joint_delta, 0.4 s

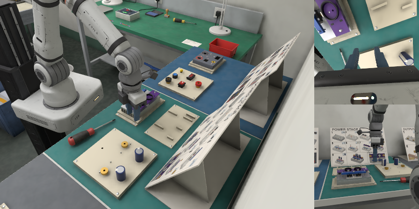R joints 10 12 117 1 52 -72, 485 -71 98, 0 1 -100, 88 -48 -1, 36. Torso joints 418. Camera 790 -610 671, -28 71 -65, 92 39 3

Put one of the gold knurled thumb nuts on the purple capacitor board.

R600550461500491493500
